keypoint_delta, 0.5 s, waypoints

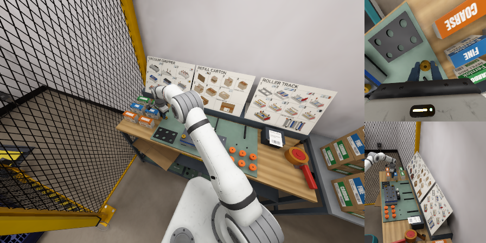R -146 691 596, -1 100 0, -69 0 73, 27. Base. Camera 1573, 0 79 62, 100 0 0

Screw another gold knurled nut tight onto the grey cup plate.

R651470435490499529513500471 B500500500
